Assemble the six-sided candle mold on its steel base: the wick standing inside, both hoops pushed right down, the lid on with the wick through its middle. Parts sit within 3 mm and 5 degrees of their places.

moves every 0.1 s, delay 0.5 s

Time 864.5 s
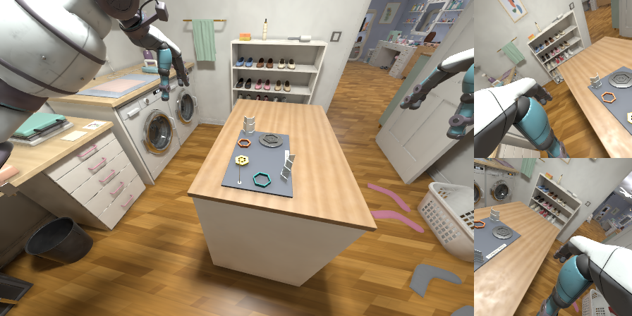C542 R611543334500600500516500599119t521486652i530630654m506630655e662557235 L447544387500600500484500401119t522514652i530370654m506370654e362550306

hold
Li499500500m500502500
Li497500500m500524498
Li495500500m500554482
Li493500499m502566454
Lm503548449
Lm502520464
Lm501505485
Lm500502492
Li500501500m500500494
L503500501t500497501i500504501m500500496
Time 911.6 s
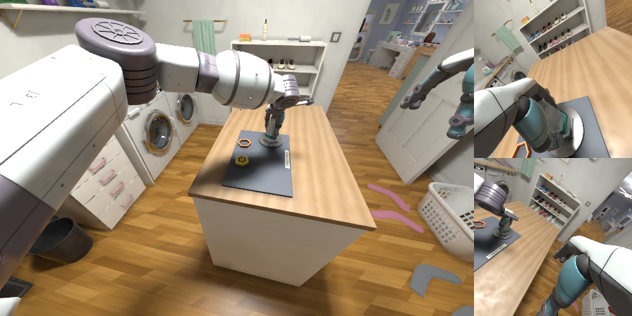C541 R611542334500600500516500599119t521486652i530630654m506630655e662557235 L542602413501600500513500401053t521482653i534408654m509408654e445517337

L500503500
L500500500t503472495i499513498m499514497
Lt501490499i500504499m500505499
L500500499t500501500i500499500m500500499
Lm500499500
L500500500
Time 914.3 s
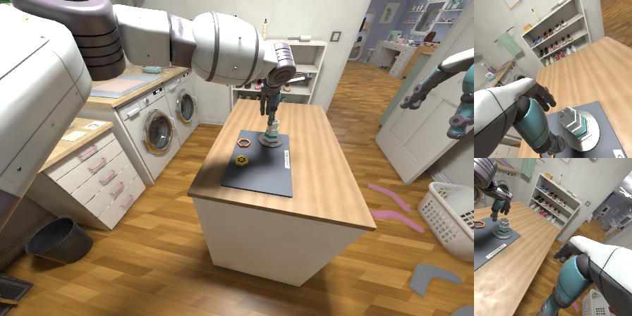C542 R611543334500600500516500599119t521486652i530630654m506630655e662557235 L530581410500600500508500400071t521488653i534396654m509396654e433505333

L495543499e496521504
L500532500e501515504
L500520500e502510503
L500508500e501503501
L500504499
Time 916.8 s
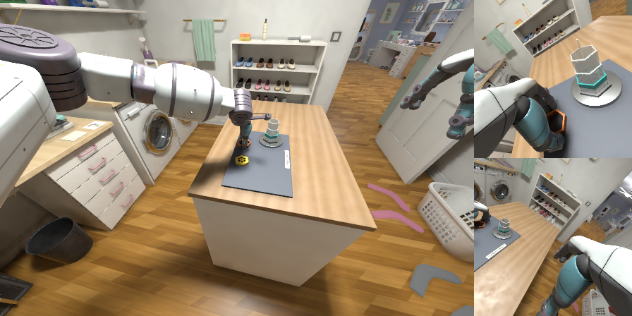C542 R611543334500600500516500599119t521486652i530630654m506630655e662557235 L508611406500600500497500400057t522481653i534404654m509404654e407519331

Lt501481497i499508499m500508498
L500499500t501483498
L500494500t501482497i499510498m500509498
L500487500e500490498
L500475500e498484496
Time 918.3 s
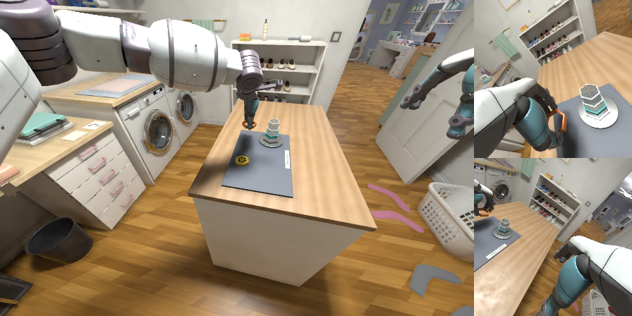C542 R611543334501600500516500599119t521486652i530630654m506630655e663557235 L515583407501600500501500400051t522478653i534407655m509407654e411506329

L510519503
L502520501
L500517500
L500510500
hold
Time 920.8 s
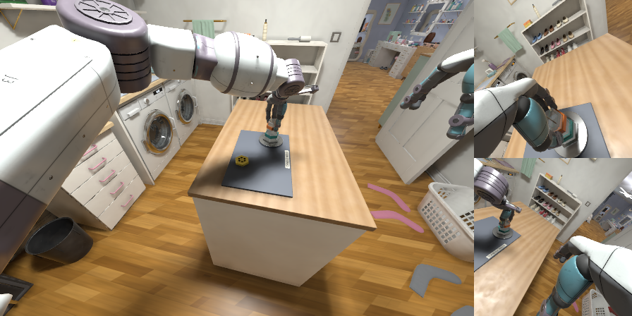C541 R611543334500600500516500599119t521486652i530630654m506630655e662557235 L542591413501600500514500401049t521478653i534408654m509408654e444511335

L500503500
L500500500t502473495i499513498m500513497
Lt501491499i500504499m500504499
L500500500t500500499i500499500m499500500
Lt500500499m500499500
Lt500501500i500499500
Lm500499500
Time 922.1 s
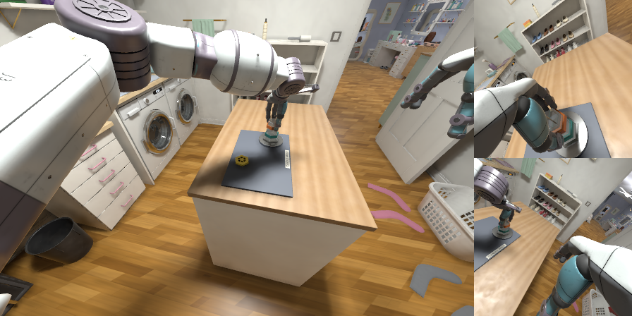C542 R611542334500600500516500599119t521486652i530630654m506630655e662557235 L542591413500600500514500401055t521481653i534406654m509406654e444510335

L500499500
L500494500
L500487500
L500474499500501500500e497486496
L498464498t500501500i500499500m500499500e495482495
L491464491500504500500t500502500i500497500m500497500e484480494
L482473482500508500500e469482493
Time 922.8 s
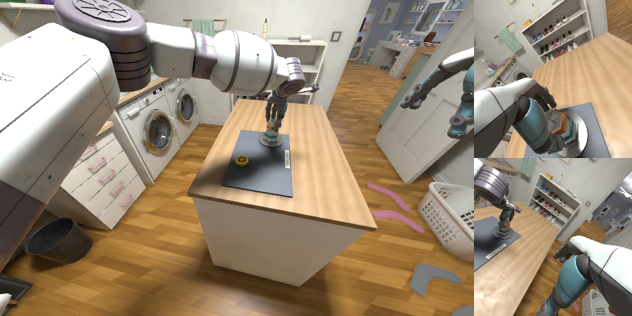C542 R611542334500600500516500599119t521486652i530630654m506630655e662557235 L542590412500600500514500401065t521485653i534400654m509399654e444510335

L471485471500513500500e450486491
L462498461499517500500e436494489
L457515455499519500500e430503487
L455529454499520500500e429512485
L455542453499521500500e433520484
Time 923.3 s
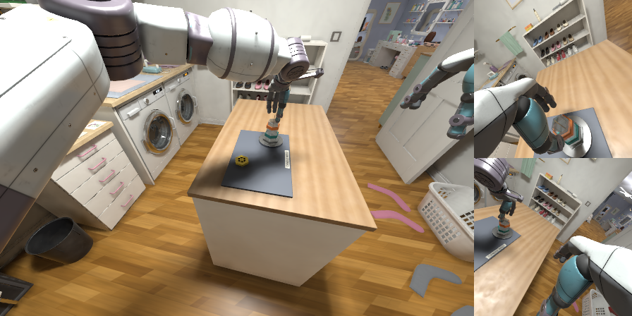C542 R611543334500600500516500599119t521486652i530630654m506630655e662557235 L540577411500600500511500401067t521486653i534399654m509398654e440504333

L457549455498520500500e437526483
L464550461498517499500e450528485
L472546470498513499500e463525488
L484535482499508500500
L493522492
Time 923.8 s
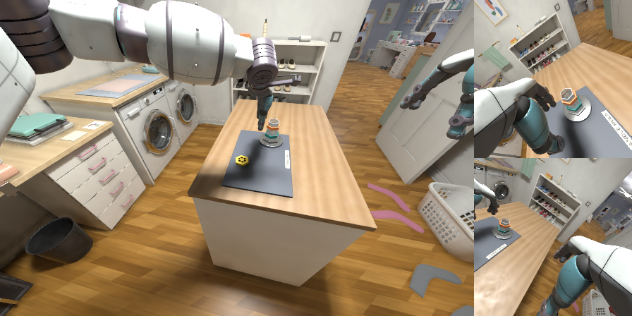C542 R611543334500600500516500599119t521486652i530630654m506630655e662557235 L522579392500600501481501402070t521487653i534397654m509397654e409502327

L499511498
L500504500499500500500
L500501500
hold
hold
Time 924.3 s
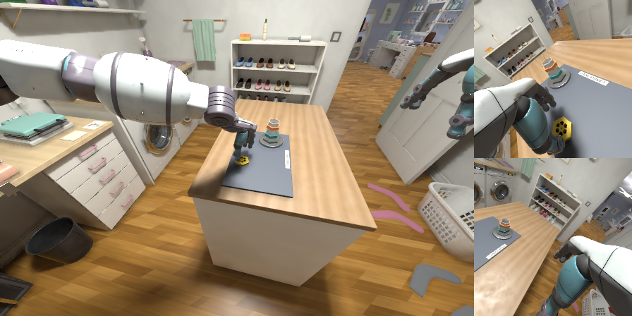C542 R611543334500600500516500599119t521486652i530630654m506630655e663557235 L505601374501600501456501410070t521487653i534397654m509397654e386514320

hold
L500505500
L500511501
L499514501
L500512500
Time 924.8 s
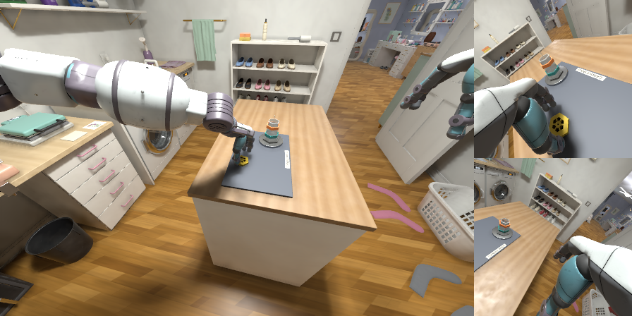C542 R611543334500600500516500599119t521486652i530630654m506630655e662557235 L504604373500600500455500411070t521487653i534397654m509397654e385516320

L500509500
L500505500t500497500i500502500m500502500e502500501
L500502500t500494500i500506500m500505500
hold
Lt500495500i500505500m500505500
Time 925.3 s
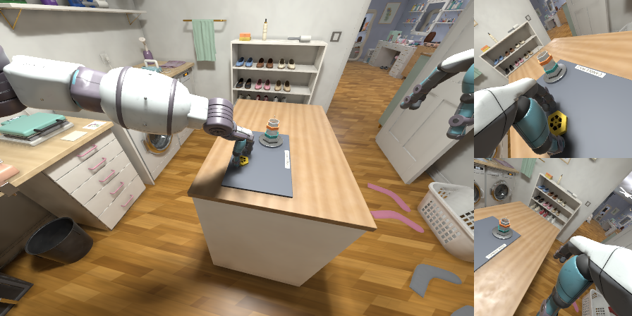C542 R611543334500600500516500599119t521486652i530630654m506630655e662557234 L504609374500600500455500411070t521487653i534397654m509397654e385518321

Lt500496500i500505500m500505500
Li500505500m500505500
Lt500497500i500505500m500505500
Lt500497500i500504500m500505500
Lt500501500i500499500m500505500
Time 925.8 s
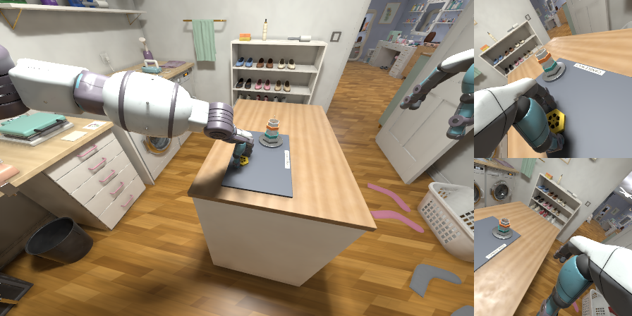C542 R611543334500600500516500599119t521486652i530630654m506630655e662557235 L504611373500600500455500411060t521482653i534402654m509401654e386519321

Lt501497500i500501500m500501500
Lt501491499i499503500m500502499
Lt501484498i499506499m500504498
L500499500i499506499m500506498
L500495500t500486498i499508499m499508498
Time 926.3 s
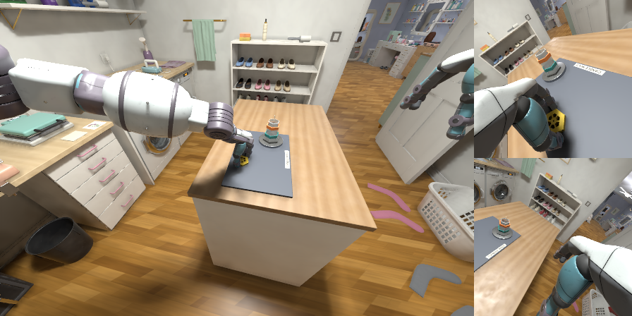C542 R611543334500600500516500599119t521486652i530630654m506630655e662557235 L504611373500600500455500411051t521480653i534408654m509408655e386519321

L501488502500501500500
L507476507500503500500
L514466515500505500500e511479501
L524457526500508500500
L533454534500511501500
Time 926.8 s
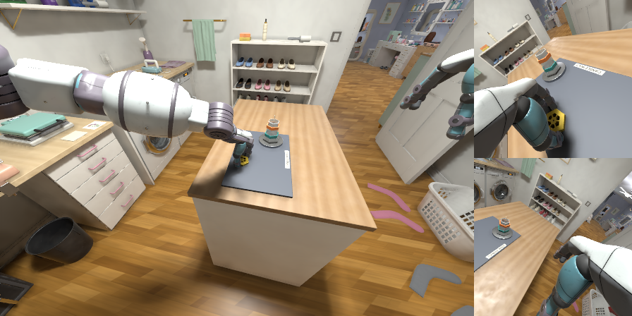C542 R611543334500600500516500599119t521486652i530630654m506630655e662557234 L504610373500600500455500411049t521477653i534408654m509408654e386519321

L539452541500513500500
L541453544500514500500e540489514
L541458545500514499500e543495515
L541465543501514499500e545503516
L537478539501512500500e545511516
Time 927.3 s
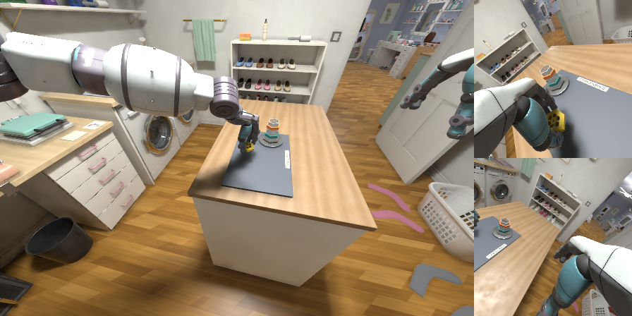C542 R611543334501600500516500599119t521486652i530630654m506630655e662557235 L512594381500600500447500415049t521478653i533408655m509408654e390511322

L532489534501511500500e542514514
L522501524501508500500
L513507515501504499500
L505507506
hold
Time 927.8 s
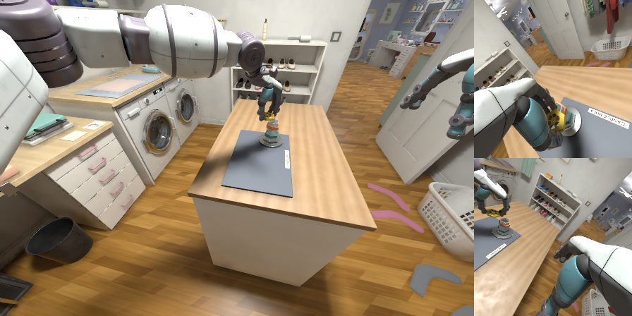C542 R611543334501600500516500599119t521486652i530630654m506630655e662557235 L533573404500600499427500431049t521478653i533408655m509408654e412507329

L499500500501500500500
hold
L500501500
hold
L500501500
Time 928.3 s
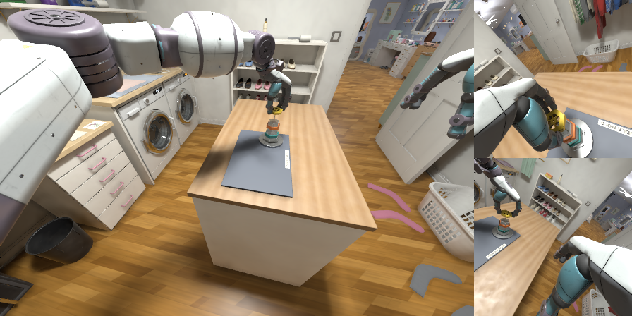C542 R611543334500600500516500599119t521486652i530630654m506630655e662557235 L542573413500600499421500438049t521478653i533408655m509408654e426514334

L500502500
L500506500500501500500
L500510500
L500514500
L500514500
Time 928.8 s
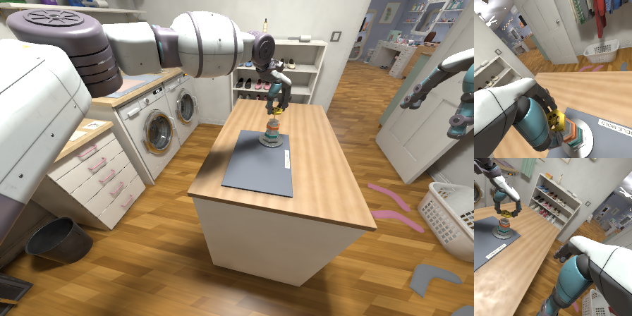C542 R611543334500600500516500599119t521486652i530630654m506630655e662557235 L541573413500600500421500439049t521478653i533408655m509408654e426514334

L500512500
L500509500
L500507500
L500506500t499486498i500507499m500506499
L500506500e499499499
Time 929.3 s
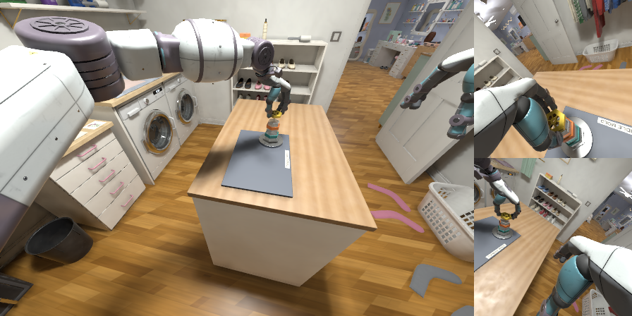C542 R611543334500600500516500599119t521486652i530630654m506630655e662557235 L541578413500600500421500439049t521478653i533408655m509408654e425516334

L500506499
L500505499
L500507500
L500508501
hold
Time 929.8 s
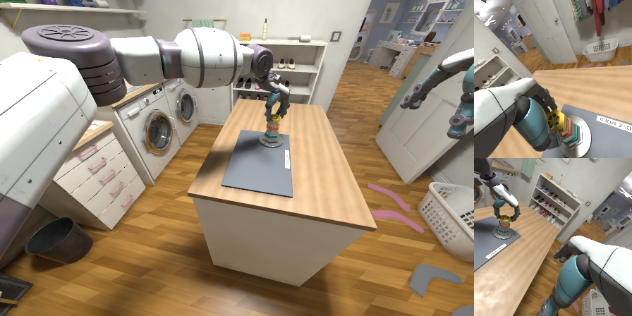C542 R611543334500600500516500599119t521486652i530630654m506630655e662557235 L541582413500600500421500439049t520478653i534408655m509408654e425518335

Lt502486499
L499507501
hold
hold
hold
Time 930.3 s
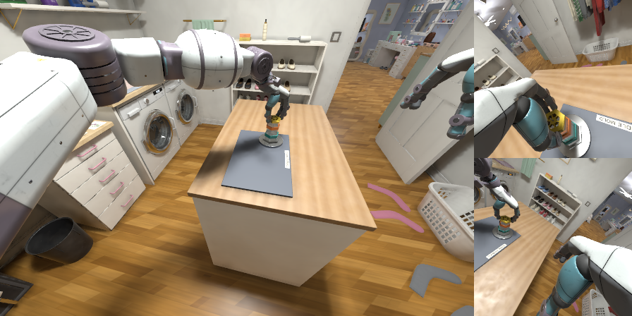C542 R611543334500600500516500599119t521486652i530630654m506630655e662557235 L542583413500600500421500439049t519477653i534408655m509408654e426518335

L500502500
L500501500t501489498i499505499m500505498
Lt500496500i500502500m500502500
Lt500501500i500499500m500499500
hold
Lt500501500i500499500m500499500
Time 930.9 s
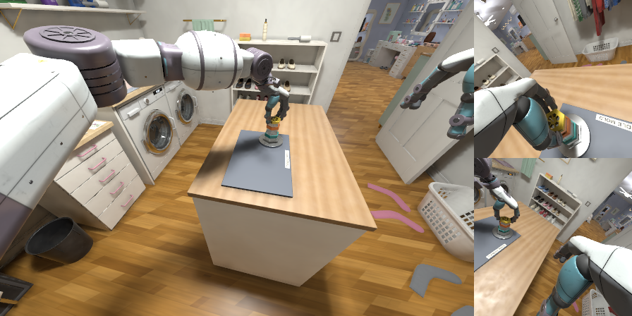C542 R611543334500600500516500599119t521486652i530630654m506630655e662557235 L541584413500600500421500439049t520478653i534409655m509408655e425519335

Li500499500m500499500
Lt500503500i500497500m500497500
Lt501507500i500493500m500494500
Li500493500m500493500
Lt501503500m500496500
hold
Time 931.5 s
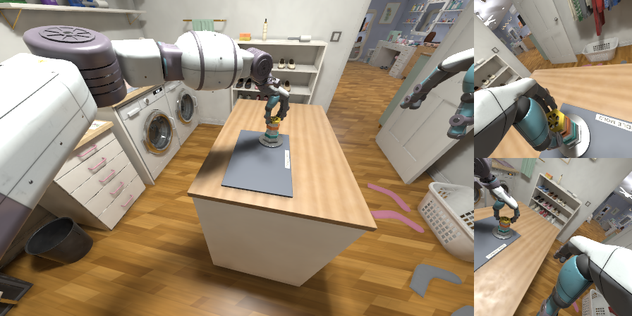C542 R611543334500600500516500599119t521486652i530630654m506630655e662557235 L541584413500600500421500439053t520480653i534407655m509406655e425519335

hold
L500499500t501500500
L500494500
L500488500
L500477500
L499468499t500501500i500498500m500498500e499483496
L494460494t500505500i500495500m500495500e493478494
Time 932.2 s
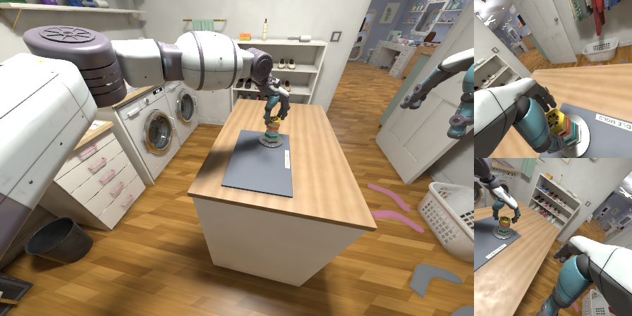C542 R611543334500600500516500599119t521486652i530630654m506630655e662557235 L541584413500600500421500439066t521485653i534399655m509399655e425519335

L488457488t500507500i500493500m500493500e485478492
L480463479e474479489
L475470473e467481487
L477482476e470486488
L484491483
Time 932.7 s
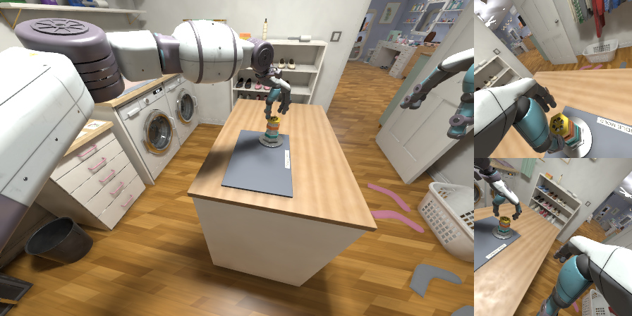C542 R611543334500600500516500599119t521486652i530630654m506630655e662557234 L541576412500600500421500439066t521486653i534399655m509399655e425515334

L493499491499500500500
L498501497
hold
hold
hold
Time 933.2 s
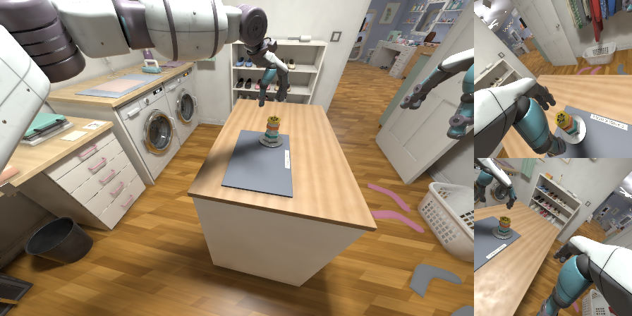C542 R611543334500600500516500599119t521486652i530630654m506630655e662557235 L532558402501600501421501439080t521492653i534392655m509392655e412505329

hold
hold
hold
hold
hold
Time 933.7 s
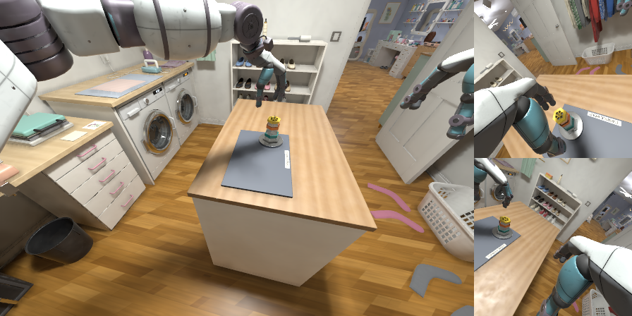C542 R611543334500600500516500599119t521486652i530630654m506630655e662557234 L530558400501600500421501439080t521492653i534392655m509392655e409504327

hold
hold
hold
hold
hold
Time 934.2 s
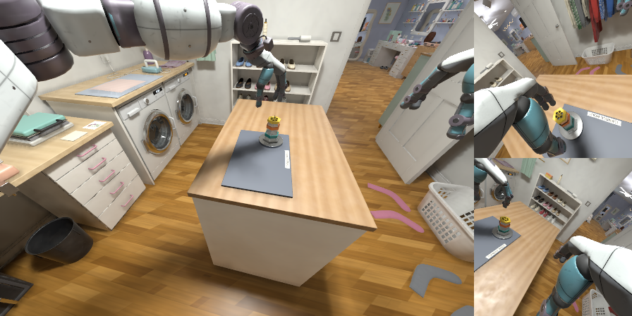C542 R611543334500600500516500599119t521486652i530630654m506630655e662557235 L530558400501600500421500439080t521492653i534392655m509392655e409504327

hold
hold
hold
hold
hold
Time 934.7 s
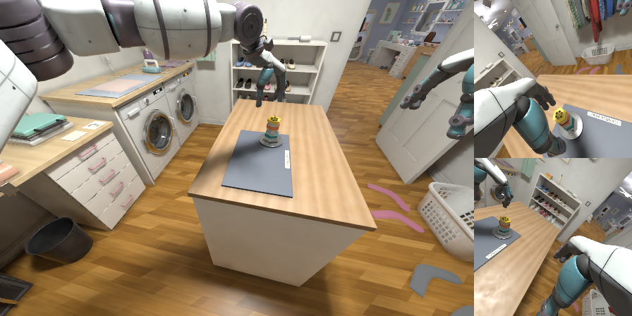C542 R611543334500600500516500599119t521486652i530630654m506630655e662557235 L530558400501600500421500439080t521492653i534392655m509392655e409504328

done
